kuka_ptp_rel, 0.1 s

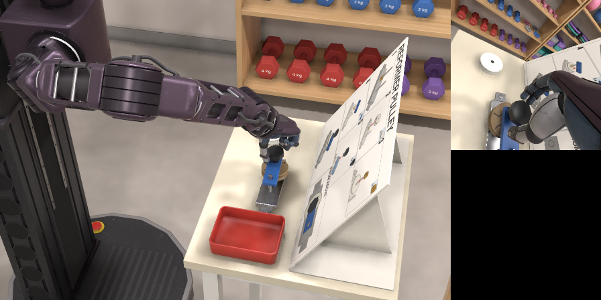R joints 122 33 -141 108 116 -17 -7, 496 -64 83, 0 0 -100, 52 85 0, 43, tips 13 11 104, 20 67 105, 5 67 106, -8 34 54, -18 33 50. Torso joints 572. Base. Camera 643 -1116 1063, -17 72 -68, 98 21 -3

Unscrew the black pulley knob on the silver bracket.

PTP_REL {A1 1.32, A2 -1.04, A3 -1.61, A4 1.40, A5 -12.67, A6 1.19, A7 16.40}
GRIP(43.4)
